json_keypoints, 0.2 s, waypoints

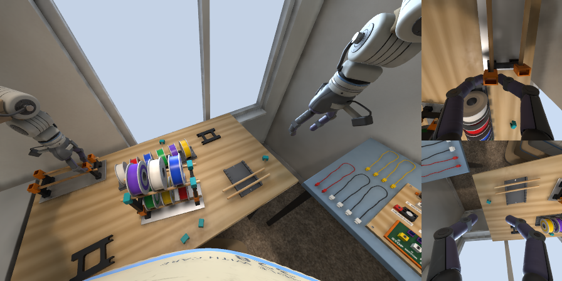R 417 -270 1106, 17 0 -99, -28 96 -5, 52, tips 0 -34 146, 0 34 147. L 401 540 893, 1 0 -100, 89 45 1, 19, tips 0 16 145, 0 -19 146. Base. Camera 99 4 1400, 67 2 -74, 3 -100 0
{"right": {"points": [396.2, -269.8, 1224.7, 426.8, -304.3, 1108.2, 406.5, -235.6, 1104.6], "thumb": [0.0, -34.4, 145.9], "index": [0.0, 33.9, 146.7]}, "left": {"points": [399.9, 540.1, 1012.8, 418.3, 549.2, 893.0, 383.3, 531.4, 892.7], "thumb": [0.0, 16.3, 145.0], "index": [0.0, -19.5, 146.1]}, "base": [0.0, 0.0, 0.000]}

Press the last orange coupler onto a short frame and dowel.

{"right": {"points": [396.0, -269.4, 1224.9, 426.5, -304.1, 1108.5, 406.2, -235.2, 1104.9], "thumb": [0.0, -34.1, 146.2], "index": [0.0, 34.3, 146.8]}, "left": {"points": [403.0, 540.6, 1009.9, 412.6, 546.1, 889.8, 390.9, 535.1, 890.1], "thumb": [0.0, -16.7, 125.9], "index": [0.0, 29.4, 112.1]}, "base": [-0.1, 0.1, 0.001]}
